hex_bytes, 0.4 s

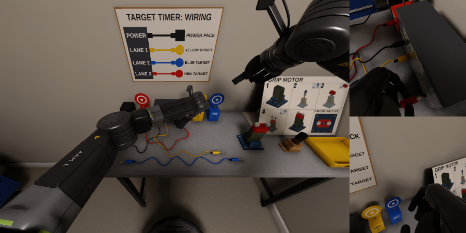R 209 172 372, -39 83 40, 71 0 70, 15, tips 17 26 106, 17 68 107, 6 44 74, -10 40 66, -21 39 59. L 49 471 473, 29 87 40, 95 -33 2, 2, tips 18 -33 107, 19 -57 108, 7 -45 63, -10 -43 56, -22 -42 51. Base. Head 0 38. Camera 503, 0 67 74, 100 0 0

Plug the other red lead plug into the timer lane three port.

800800800800800800D828008008008008008008008008008008008008008008008457FF821800800800FFF81D7527928218877978008008007FF80880D800800800800800800800800
